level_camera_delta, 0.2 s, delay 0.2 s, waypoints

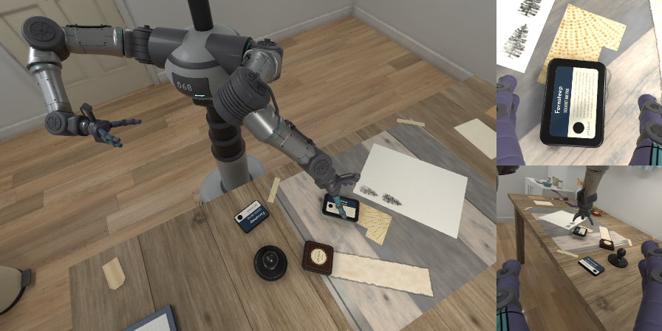R -338 441 404, 99 7 -15, -12 -29 -95, 83, tips 0 -50 96, 8 49 97, -8 49 97. L 214 603 275, 58 79 -19, -30 -1 -95, 83, tips 0 50 96, 8 -49 97, -8 -49 97. Camera 685, -6 84 54, 100 7 0

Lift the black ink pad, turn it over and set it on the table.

R500500500 L503506500500500500500
